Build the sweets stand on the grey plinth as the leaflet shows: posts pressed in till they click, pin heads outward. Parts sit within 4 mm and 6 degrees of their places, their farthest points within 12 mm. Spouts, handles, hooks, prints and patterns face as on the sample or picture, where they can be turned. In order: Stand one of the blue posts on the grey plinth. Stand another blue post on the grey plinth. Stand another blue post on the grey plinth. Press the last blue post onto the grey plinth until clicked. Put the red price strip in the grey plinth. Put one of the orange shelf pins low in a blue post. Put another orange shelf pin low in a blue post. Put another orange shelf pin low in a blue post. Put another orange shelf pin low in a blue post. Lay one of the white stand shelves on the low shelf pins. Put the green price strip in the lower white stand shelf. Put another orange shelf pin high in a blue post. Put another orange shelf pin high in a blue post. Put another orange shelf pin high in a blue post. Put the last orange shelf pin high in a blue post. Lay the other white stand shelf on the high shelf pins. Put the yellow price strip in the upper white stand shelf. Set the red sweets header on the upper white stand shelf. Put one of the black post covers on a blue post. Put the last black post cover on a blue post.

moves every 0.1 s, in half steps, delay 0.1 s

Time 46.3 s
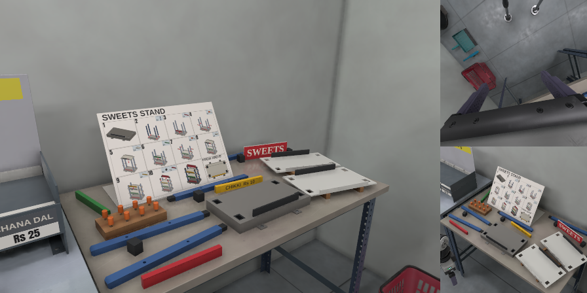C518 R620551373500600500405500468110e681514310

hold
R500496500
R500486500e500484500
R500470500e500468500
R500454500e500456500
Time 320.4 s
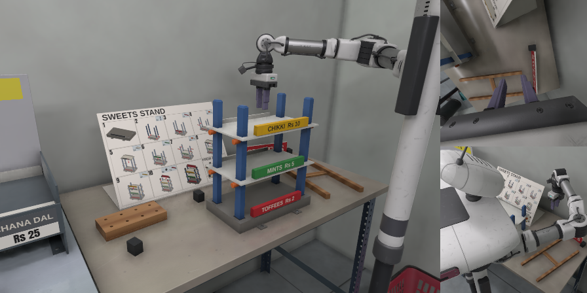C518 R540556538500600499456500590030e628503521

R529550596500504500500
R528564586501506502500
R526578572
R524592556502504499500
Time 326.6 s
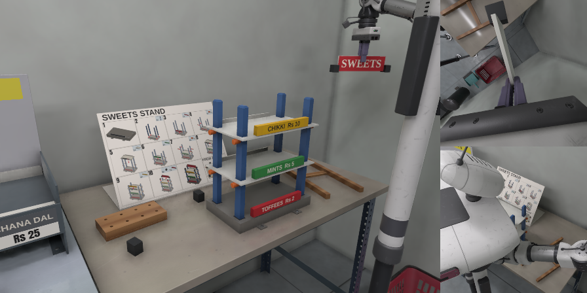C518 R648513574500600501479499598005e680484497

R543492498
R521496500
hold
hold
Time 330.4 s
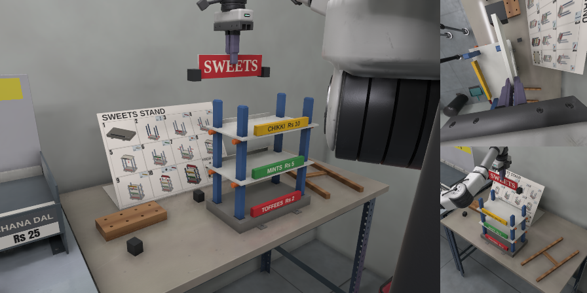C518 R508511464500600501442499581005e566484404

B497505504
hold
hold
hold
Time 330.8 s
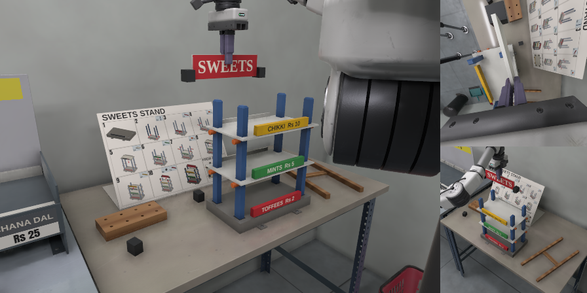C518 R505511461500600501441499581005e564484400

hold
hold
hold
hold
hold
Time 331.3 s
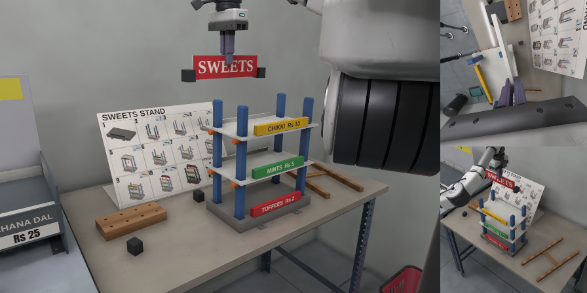C518 R505512462500600501441499581005e564484401

R518498505
R539500514500502500500
R563504524
R574512527500502500500
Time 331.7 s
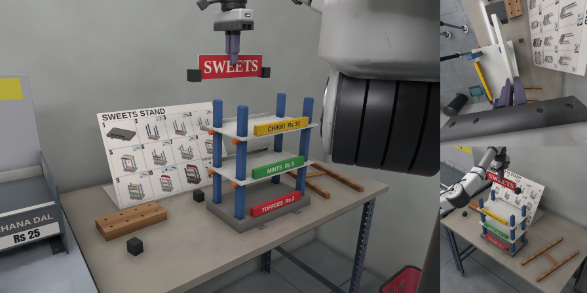C518 R510512463500600501441499581005e566484400

R569526524499502498500
R552536517499502498500
R529536508
R516528504
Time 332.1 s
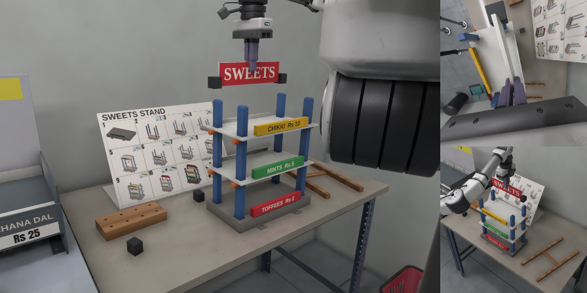C518 R522516467500600500442500582005e572487399

R504516499
R500508500
hold
R500502500
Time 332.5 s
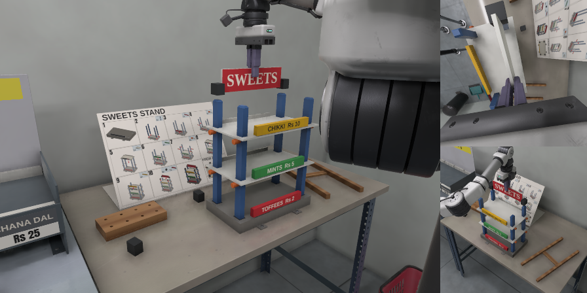C518 R524520468501600500443500582005e574489398

hold
hold
R500498500
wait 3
R500502500
R500506500
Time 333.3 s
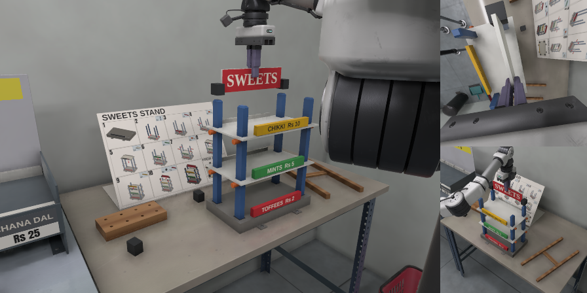C518 R524520468501600500443500582005e574489398

R500510500
R500510500
R500510500
R500510500
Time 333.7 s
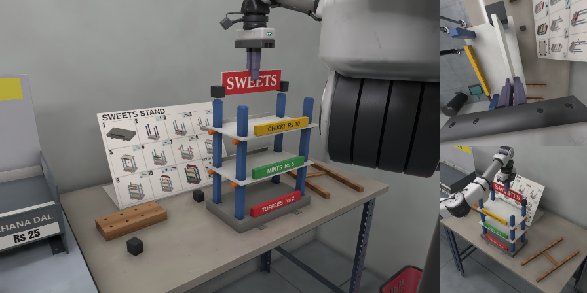C518 R524522468501600500443500582005e575490398

R500512500
R500510500
R500510500
R500510500e503498497
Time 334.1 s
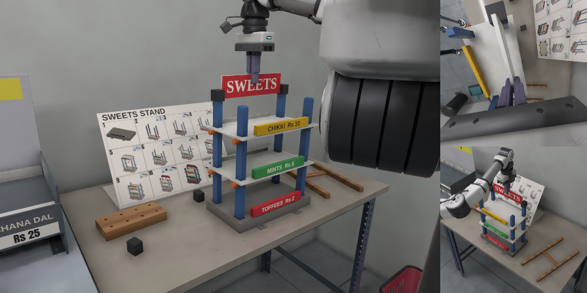C518 R524524468501600500443500582005e575491399

R500512500e505492495
R500510500e503488495
R500510500e501492498
R500510500
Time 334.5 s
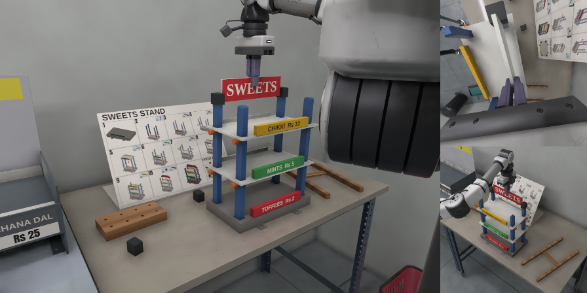C518 R524527468501600500443500582005e576490398

R500512500
R500510500
R500510500
R500510500
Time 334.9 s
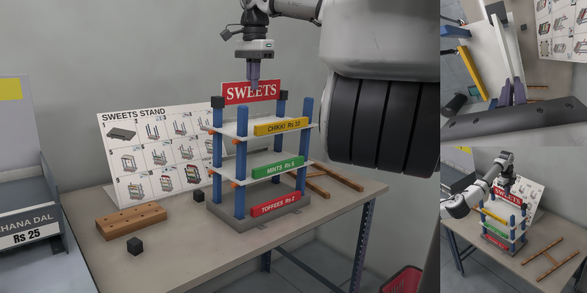C518 R524529468501600500443500582005e576490398

R500512500
R500510500
R500514500
R500518500
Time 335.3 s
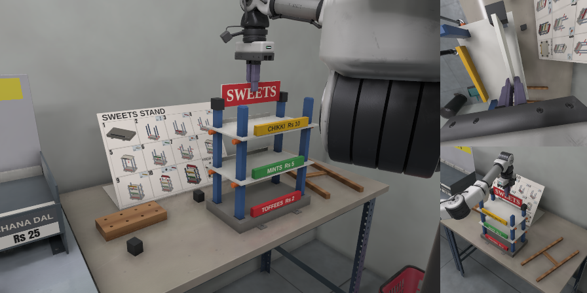C518 R524530468500600501443500582005e577491398

hold
R500516500
R500512500
R500508500
R500504500
R500500500
R500498500
hold
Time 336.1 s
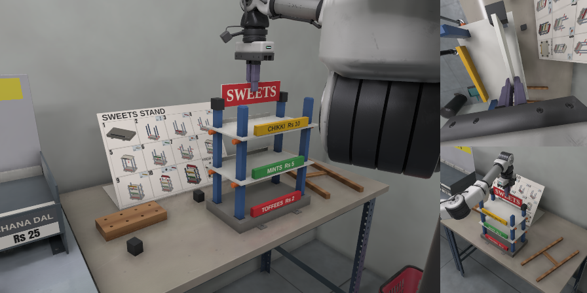C518 R524530468500600500443500582005e577491398

hold
R500500500500500500519
hold
hold
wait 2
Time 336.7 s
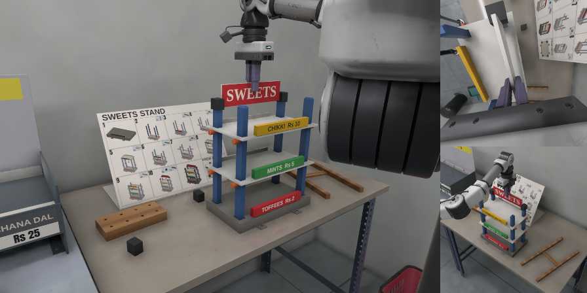C518 R524530468501600500443500582016e577491398

hold
R500488500
R500470500
R491446496500502500523
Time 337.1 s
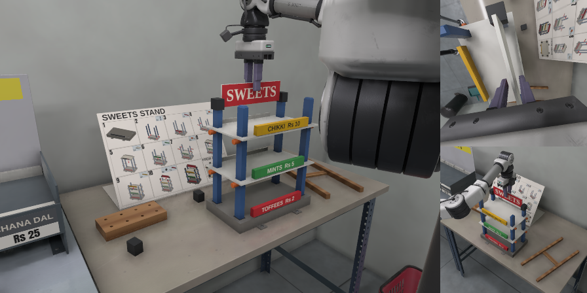C518 R524528468501600500443500582024e576490398

R476430488500504500500
R452426476500508500500
R429438462500516500500
R410456452500524500500
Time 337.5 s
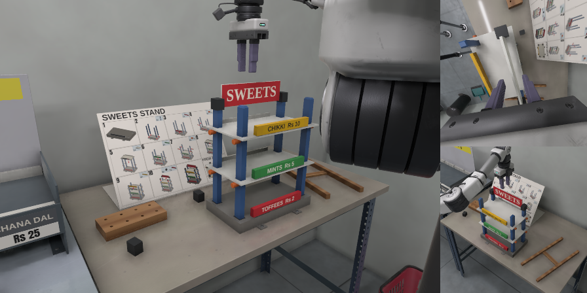C518 R519517466500600500445500584037e572484398

R403474448500530500500
R400488445500530500500
R401500443500530500500
R402510440500532500500
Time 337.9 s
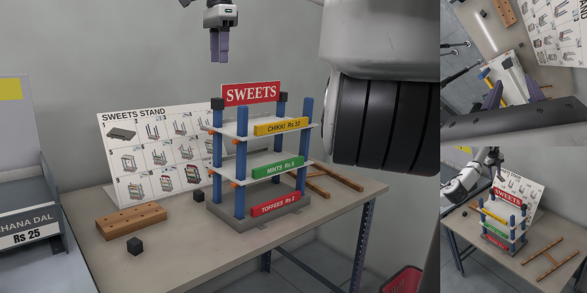C518 R497510454501600501464500593047e563479398

R406522439501532502500
R412536439501532502500
R422552437499532502500
R435568437498532501500
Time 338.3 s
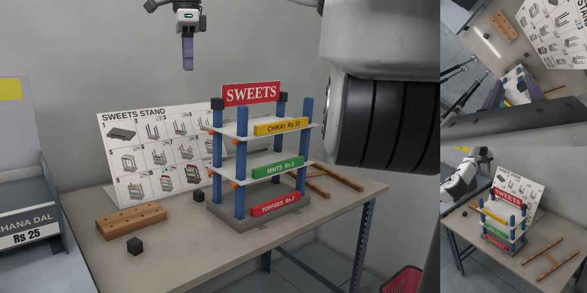C518 R478515442500600501486499599047e556478400

R450582439500532500500
R461592442500530500500
R470596446501530502500
R475600449499532502500
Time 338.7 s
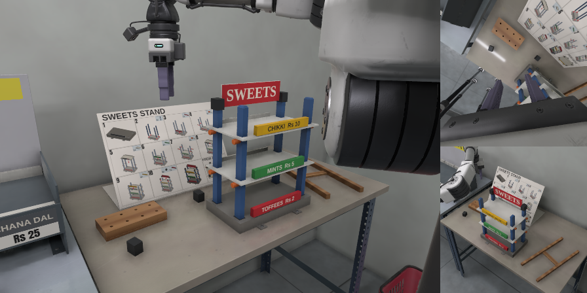C518 R469530432501600501505499600047e553481402

R478600450499532502500
R477600448500532500500
R475598447500532500500
R471598448500532500500
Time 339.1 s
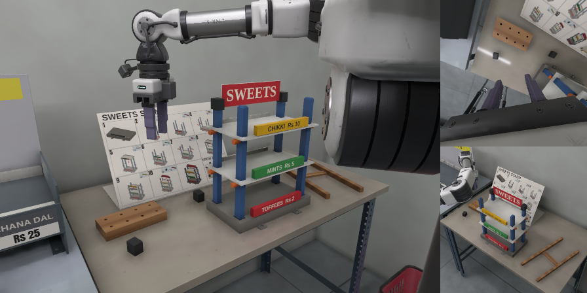C518 R463553420500600501529499596047e552487404

R469598448501530502500
R468598451501530502500
R466600453500532500500
R468602459500530500500
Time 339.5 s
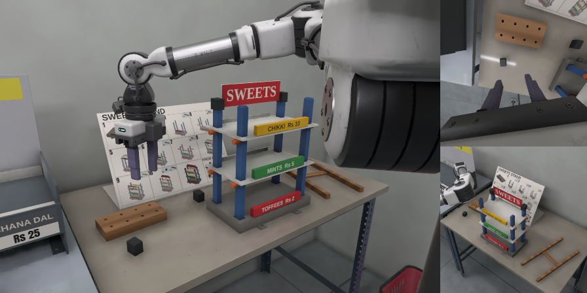C518 R457573410500600501549500587047e546493407

R472606466500524500500
R480600474501516502500
R487586483501508502500
R493564491
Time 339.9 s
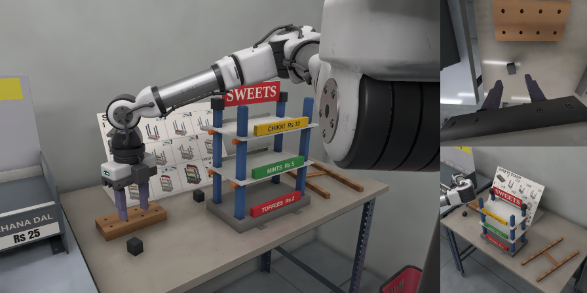C518 R451594403500600501562500578047e537503409

R497544497
R500526500
R500514500
hold
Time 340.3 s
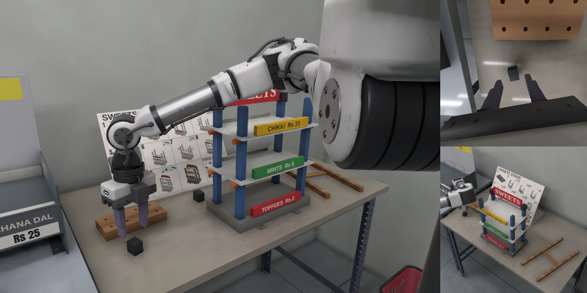C518 R451602403499600501562500578047e534509410

hold
hold
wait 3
R500514500498502501500
R501528502498502499500
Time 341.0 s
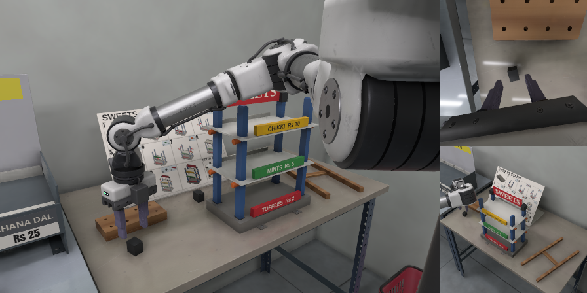C518 R451602403499600501562500578047e534509410

R500538500
R500538500
R500534500
R500528500
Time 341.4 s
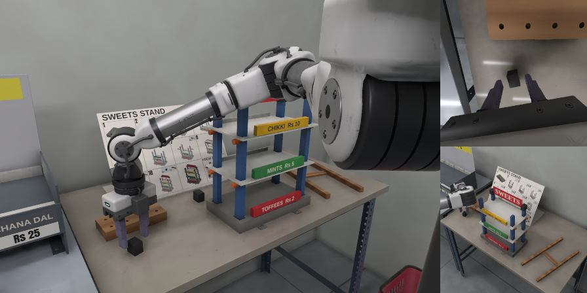C518 R451610403500600500563500578047e533513410

R500518500
R500512500
R500506500
hold
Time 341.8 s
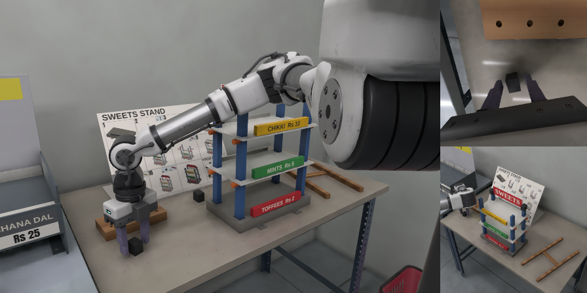C518 R451613403500600500563500578047e532516410

hold
R500500500500500500466
hold
hold
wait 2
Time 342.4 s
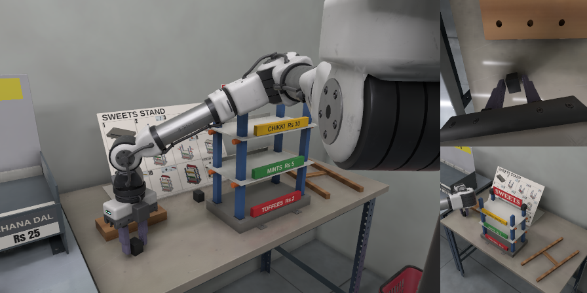C518 R451614403500600500563500578029e532516410

hold
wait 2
R502480499
R504456501
R511430501500502500500
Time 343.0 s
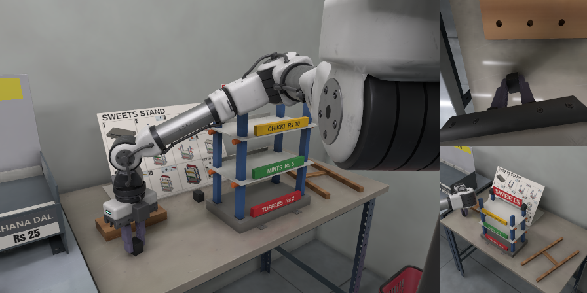C518 R451613403500600500563500578023e532515410

R519414501500504500500
R528400503500506500500
R532392504500506500500
R534390503499508498500
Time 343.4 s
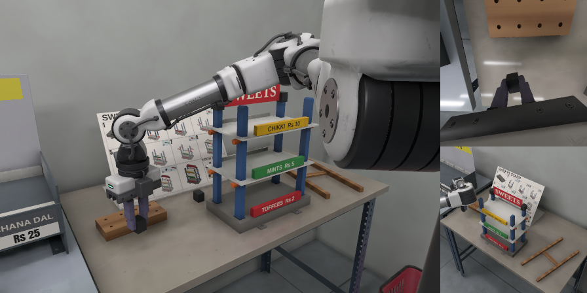C518 R454596403499600500565500576023e538505409

R535390505499508498500
R533392507500508500500
R535392507500508500500
R538392508498508499500e553468483
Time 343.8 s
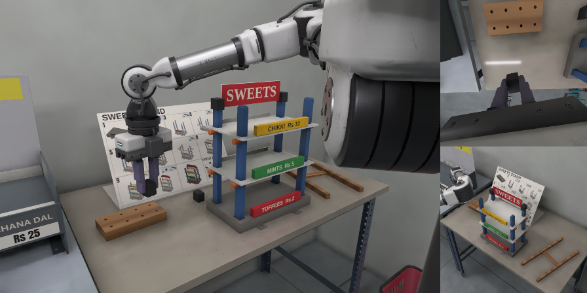C518 R461573404499600500569500573023e548491406

R538394510498508499500e550484486
R540396516500510500500e550486484
R542396517500510500500e546494487
R546398524500508500500e544494486
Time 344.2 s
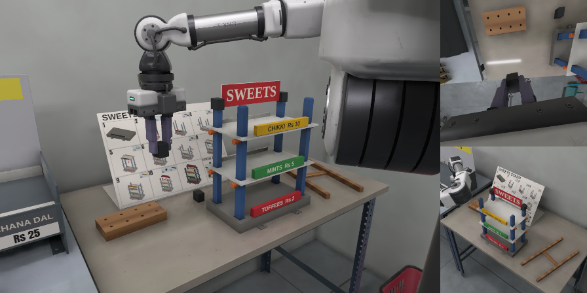C518 R469552406499600500573501568023e559485402

R550404532499508498500e542482480
R556416545499508498500
R564430557500508500500
R575456566500508500500
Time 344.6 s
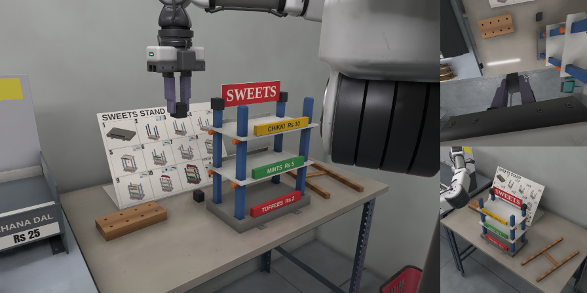C518 R479532412500600500577500564023e568482398

R586480569500510500500
R596494560499508498500
R601498549499508498500
R592500532
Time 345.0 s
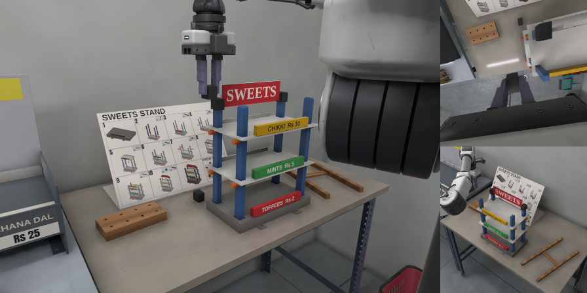C518 R497526425499600499581501559023e580483393

R576504518
R550508509
R530512504e524496481
R513512503500502500500e511492489
